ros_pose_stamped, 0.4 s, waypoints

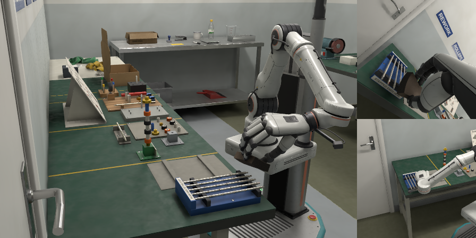R 482 352 100, 37 -45 -82, 81 -27 52, 44, tips 21 32 177, 30 98 178, 5 97 178, -18 90 173, -39 93 155. Base. Camera 1304 1076 600, -55 -77 -33, -81 58 0
pose: {position: {x: 0.4821, y: 0.3517, z: 0.0998}, orientation: {x: 0.796, y: 0.523, z: 0.033, w: 0.302}}
gripper: {position: 0.0441}
thumb: {thumb_x: 0.0206, thumb_y: 0.0318, thumb_z: 0.1769}
index: {index_x: 0.0296, index_y: 0.0976, index_z: 0.1782}
middle: {middle_x: 0.0055, middle_y: 0.0968, middle_z: 0.1779}
ring: {ring_x: -0.0178, ring_y: 0.0905, ring_z: 0.1726}
little: {little_x: -0.0393, little_y: 0.0928, little_z: 0.1553}
base: {forward: 0.0000, left: 0.0000, turn_left: 0.000}

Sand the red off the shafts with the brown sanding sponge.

pose: {position: {x: 0.4958, y: 0.4250, z: 0.1034}, orientation: {x: 0.827, y: 0.503, z: 0.137, w: 0.213}}
gripper: {position: 0.0292}
thumb: {thumb_x: 0.0213, thumb_y: 0.0378, thumb_z: 0.1762}
index: {index_x: 0.0295, index_y: 0.0951, index_z: 0.1785}
middle: {middle_x: 0.0056, middle_y: 0.0945, middle_z: 0.1770}
ring: {ring_x: -0.0179, ring_y: 0.0911, ring_z: 0.1726}
little: {little_x: -0.0391, little_y: 0.0935, little_z: 0.1553}
base: {forward: 0.0000, left: 0.0002, turn_left: 0.000}
